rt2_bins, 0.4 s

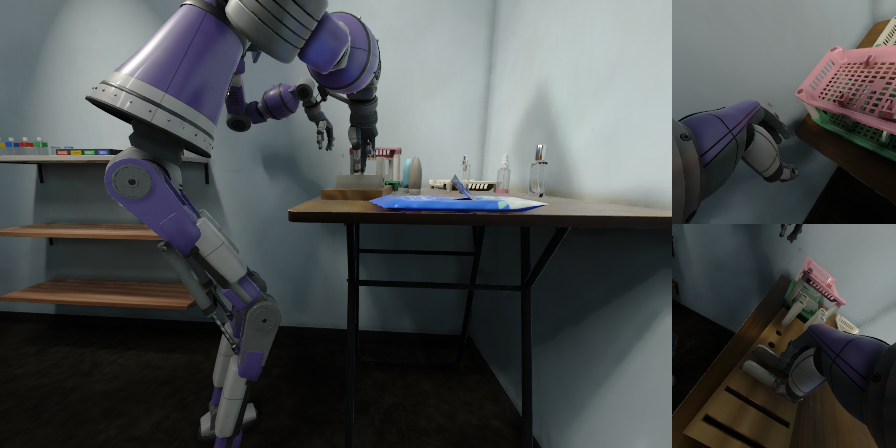R 327 -151 825, 0 0 -100, 57 82 0, 14, tips 16 33 123, 23 63 125, 6 63 124, -10 40 65. L 425 328 917, 0 0 -100, -82 -58 0, 43, tips 15 -18 124, 24 -75 126, 7 -76 125, -10 -40 66. Base. Camera -29 -830 806, 39 91 -16, 92 -40 0

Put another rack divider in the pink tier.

0 128 128 111 128 128 128 230 128 131 127 128 125 128 128 125 128 128 128 128 128 128 128 128 128 128 141 128 128 128 128 128 128 128 128 128 128 128 128 128 128 128
